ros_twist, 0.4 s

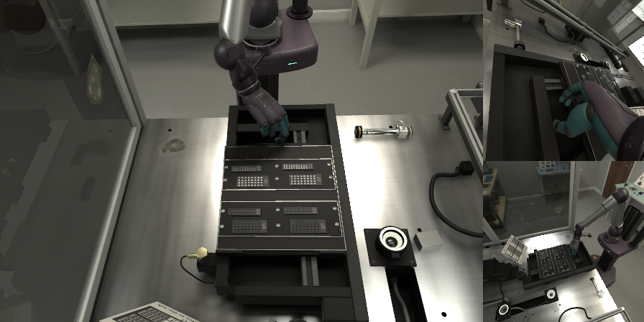R 449 -28 937, -1 0 -100, 75 66 0, 40, tips 15 20 125, 23 75 126, 6 74 125, -10 40 66, -22 39 59. Base. Camera 1159 -148 1706, -63 3 -78, 12 99 -6

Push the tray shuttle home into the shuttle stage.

twist: {linear: {x: 0.080, y: -0.013, z: -0.002}, angular: {x: 0.00, y: 0.00, z: 0.00}}
gripper: {position: 0.042}
thumb: {thumb_x: 0.000, thumb_y: 0.000, thumb_z: 0.000}
index: {index_x: 0.000, index_y: 0.000, index_z: 0.000}
middle: {middle_x: 0.000, middle_y: 0.000, middle_z: 0.000}
ring: {ring_x: 0.000, ring_y: 0.000, ring_z: 0.000}
little: {little_x: 0.000, little_y: 0.000, little_z: 0.000}
cmd_vel: {linear: {x: 0.000, y: 0.000}, angular: {z: 0.000}}
